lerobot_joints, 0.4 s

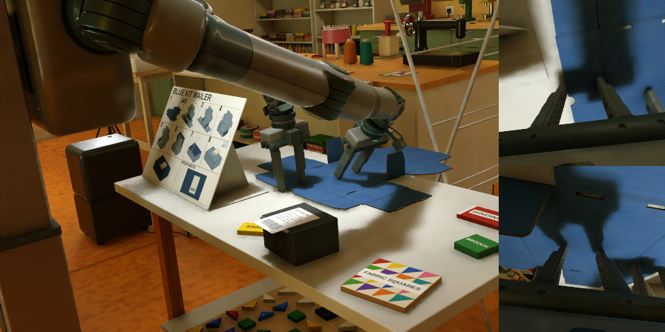R joints 63 4 -71 33 98 -62 -76, 754 40 19, 0 60 -80, -100 -1 0, 56. L joints 86 18 -124 93 79 -55 -9, 591 83 15, 7 0 -100, 100 0 7, 58. Torso joints 775. Base. Camera -245 -1100 516, 49 82 -29, 84 -54 -10
{"right_j1.pos": 62.6, "right_j2.pos": 4.3, "right_j3.pos": -70.9, "right_j4.pos": 33.3, "right_j5.pos": 98.2, "right_j6.pos": -62.5, "right_j7.pos": -76.5, "right_grip.pos": 44, "left_j1.pos": 86.5, "left_j2.pos": 17.8, "left_j3.pos": -123.9, "left_j4.pos": 92.8, "left_j5.pos": 79.4, "left_j6.pos": -54.7, "left_j7.pos": -9.5, "left_grip.pos": 45, "t1.pos": 775.3, "forward.pos": 0.0, "left.pos": 0.0, "turn_left.pos": 0.0}

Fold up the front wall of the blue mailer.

{"right_j1.pos": 61.9, "right_j2.pos": 3.0, "right_j3.pos": -71.1, "right_j4.pos": 30.7, "right_j5.pos": 97.8, "right_j6.pos": -61.8, "right_j7.pos": -78.0, "right_grip.pos": 44, "left_j1.pos": 87.3, "left_j2.pos": 18.0, "left_j3.pos": -123.6, "left_j4.pos": 92.9, "left_j5.pos": 78.8, "left_j6.pos": -54.8, "left_j7.pos": -9.1, "left_grip.pos": 44, "t1.pos": 774.1, "forward.pos": 0.0, "left.pos": 0.0, "turn_left.pos": 0.0}
